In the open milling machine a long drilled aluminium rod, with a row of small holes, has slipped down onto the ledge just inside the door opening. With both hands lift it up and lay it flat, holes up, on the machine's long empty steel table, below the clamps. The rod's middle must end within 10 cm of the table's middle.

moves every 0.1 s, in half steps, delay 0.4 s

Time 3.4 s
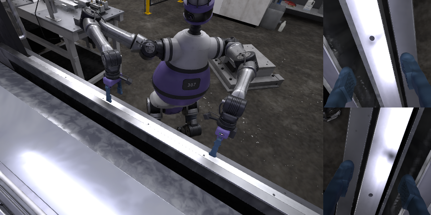C547 R453666415497600496447495415065e416602487 L570664345493597476551524582065e610612430

R497554492 L495554486
R495546492500500500495 L495546488500500500495
R496530496 L497530492
R500516498 L500516494
R502512500 L496508496
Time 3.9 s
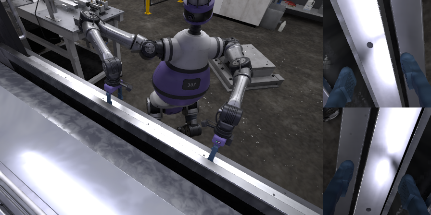C547 R453676414497600496447495415065e415603484 L570675342493597476551524582065e606619429

R500512500e498500498 L494510498498502500500e494520500
R498512500e498502498 L500514498500500500500e504516498
R500510498e496504498 L506512498e502514498
R500508498e496502496 L502510500e500510498
Re498500498 L500510500e500510498
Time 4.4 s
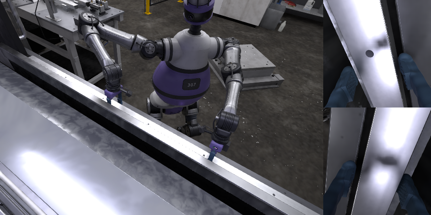C547 R453684414497600496447495415060e415604481 L568682341493597476552524582060e599629430

R500502500 Le502512500
hold
R500500500500500500460 L500510500500500500460
R500500500500500500460 L500510500500500500460
R500500500500500500460 L500510498500500500460
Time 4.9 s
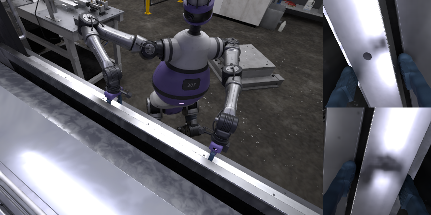C547 R453685413497600496447495415060e415605481 L569683340493597475551525582059e599631430

R500500498500500500460 L498508496498500500460
R502500500500500500490 L498508496500500500490
R502500500500500500490 L498508496500500502490
R502500500500500500490 L498508496498500502490
hold
